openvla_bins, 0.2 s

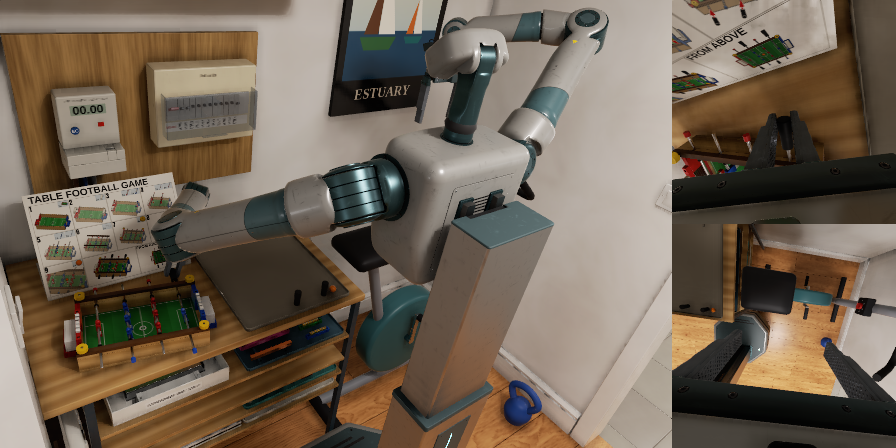R 312 -340 1597, -14 84 53, 81 -21 54, 128. L -501 147 1544, -36 88 31, 82 14 55, 20. Base. Camera 1903, 14 -83 -53

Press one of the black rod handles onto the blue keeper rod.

128 128 128 128 128 128 255 130 131 123 128 128 128 0 128 128 128
